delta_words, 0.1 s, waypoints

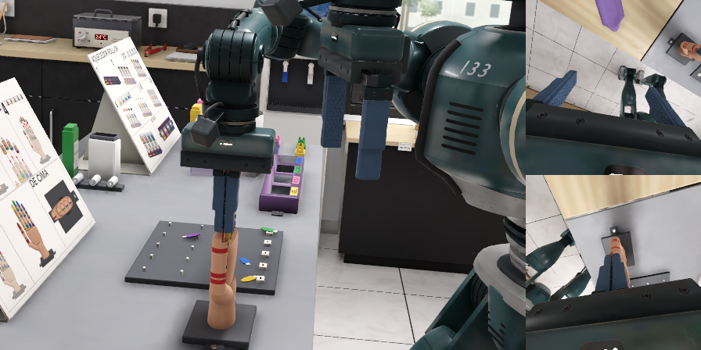R -27 333 978, 0 100 0, -100 0 8, 1. L 95 180 765, 0 100 0, -19 0 98, 110. Base. Camera 512, 2 27 96, 100 -7 0

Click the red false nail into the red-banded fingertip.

R down 7 tipaway 0 close 1 L left 1 tipaway 0 B501500500
